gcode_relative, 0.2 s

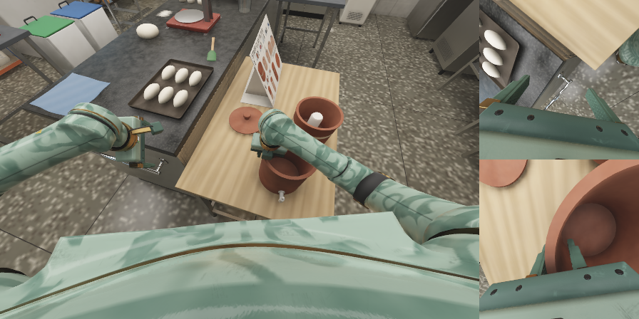R 402 -123 126, 17 -3 -98, -29 -96 -2, 33. L 405 259 226, 42 1 -91, -91 2 -42, 110. Base. Camera 103 -5 650, 48 -3 -88, -7 -100 0

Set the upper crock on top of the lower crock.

T1 G91 G1 X-0.3 Y0.4 Z-0.7 A0.0 B0.0 C0.0 S40.4
